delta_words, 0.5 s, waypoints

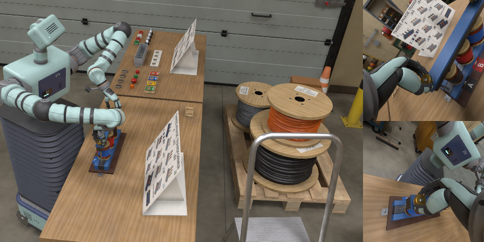R -309 1089 1350, 0 100 -1, -72 0 69, 23, tips 12 22 104, 21 58 105, 5 57 105. L -291 1088 1616, 0 100 1, -91 0 41, 23, tips 14 -22 104, 20 -57 104, 5 -57 104. Base. Camera 2085, 3 58 82, 100 -6 0

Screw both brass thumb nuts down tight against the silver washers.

R left 1 down 1 away 1 cw 56 close 15t502515496i499493498m500494498 L right 1 away 1 cw 59 tipleft 1 close 15t500485496i499506499m500506498 B500500500
